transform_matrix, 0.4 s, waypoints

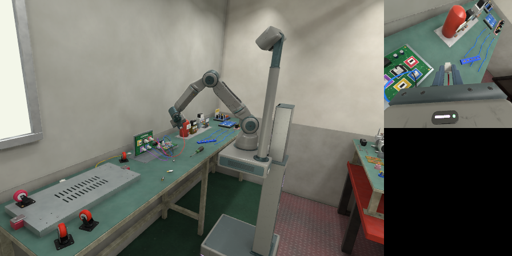R 593 -6 175, 19 -72 -67, -64 -61 47, 18. Base. Camera -297 1441 658, 46 -84 -28, -87 -49 6
matrix: 0.740 -0.644 0.194 0.593 -0.337 -0.605 -0.721 -0.006 0.582 0.468 -0.665 0.175; gripper: 0.018
base: 0.000 0.000 0.000

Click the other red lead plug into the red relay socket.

matrix: 0.929 -0.173 0.327 0.605 0.090 -0.751 -0.655 -0.007 0.359 0.638 -0.682 0.175; gripper: 0.000
base: 0.001 0.000 -0.001
